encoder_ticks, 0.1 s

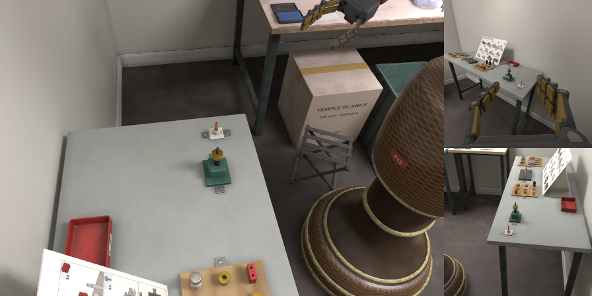R joints 84 18 40 111 75 81 1, 328 -313 226, 93 32 -20, 36 -92 16, 90. Torso joints 251. Camera 869 346 748, -24 -57 -79, -94 34 4
3005,2253,2498,3313,2898,2973,2062,90,251

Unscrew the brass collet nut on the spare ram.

2945,2259,2463,3295,2847,2951,2171,50,251
